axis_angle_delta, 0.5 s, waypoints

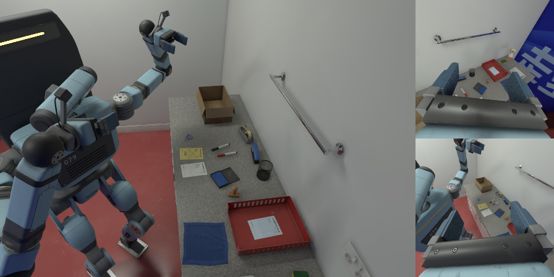R 467 -73 743, -29 93 -23, 91 34 25, 94. L 250 510 725, 96 15 -22, 14 -99 -5, 94. Camera 1023 -359 1179, -42 62 -66, 81 59 4

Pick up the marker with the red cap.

left position: 1.3 0.9 -4.2; rotation: -0.05 0.60 -0.80 1.9
